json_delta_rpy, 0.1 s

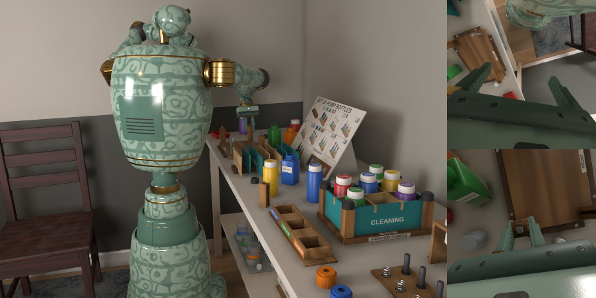R 536 -233 877, -38 -21 -90, -50 87 0, 25. L 282 -31 1118, 0 0 -100, 0 100 0, 110. Base. Camera -1344 -785 1325, 90 34 -27, 34 -94 -4

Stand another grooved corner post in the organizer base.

{"right": {"position": {"x": 0.0, "y": 0.0, "z": -1.2}, "rotation": {"roll": -0.2, "pitch": 0.4, "yaw": 0.0}, "grip": 0.37}}
